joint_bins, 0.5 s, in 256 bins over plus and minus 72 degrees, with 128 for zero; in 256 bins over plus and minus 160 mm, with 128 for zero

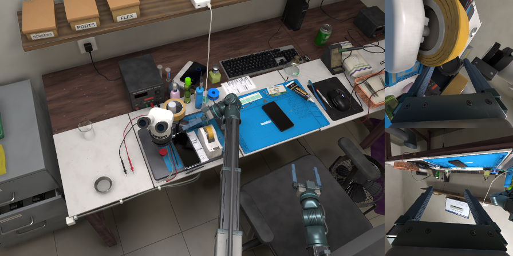R joints -18 3 23 -23 -17 24, 683 3 998, 95 18 -27, -19 98 0, 80. L joints 14 217 217 -59 -108 46, 746 539 943, -49 72 -50, -70 2 71, 75. Torso joints 573. Camera -30 289 2191, 52 15 -84, 33 -94 3

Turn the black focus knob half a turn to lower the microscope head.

128 128 128 128 128 128 255 127 116 116 126 140 159 238 128
